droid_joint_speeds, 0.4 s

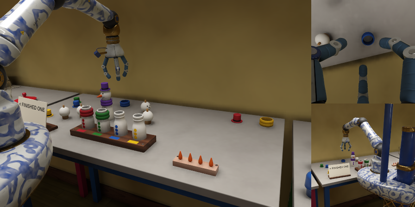R joints 17 46 -3 64 2 67 -39, 628 -185 166, 4 -2 -100, 94 35 4, 65, tips 0 -40 146, 35 20 147, -35 20 147. Torso joints 473. Base. Camera -470 -479 392, 94 10 -31, 9 -99 -4

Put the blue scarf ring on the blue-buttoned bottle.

[0.00, 0.65, 0.02, -0.69, -0.01, 0.06, -0.02, 0.54, 0.000, 0.000, 0.000, 0.000, 0.000, 0.000, 0.000, 0.000, 0.000, 0.000, 0.000, 0.000, 0.000]
